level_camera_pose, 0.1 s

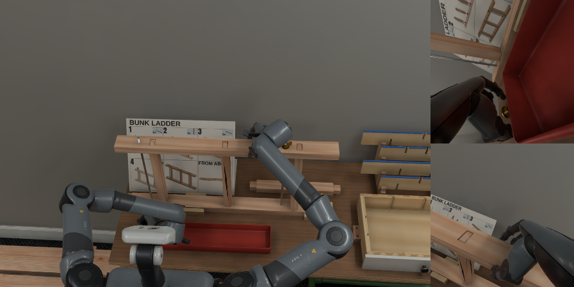R 60 1340 1226, -35 93 3, 10 1 99, 32, tips 17 15 123, 27 81 125, 6 45 64, -14 43 57. L -346 1668 1113, -64 76 -2, 16 12 -98, 35, tips 17 -11 123, 27 -82 125, 6 -44 75, -13 -40 67. Base. Camera 1692, -3 73 68, 100 5 0
R515835557465593503510501599032t500500500i500500500m500500500r500500500 L414917528436576498516512402035t500500500i500500500m500500500r500500500 B500500500

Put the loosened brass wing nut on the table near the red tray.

R515835557465594503510501599016t504533492i497467492 L413918529436576499516512402034t500499500i500501500r500500501
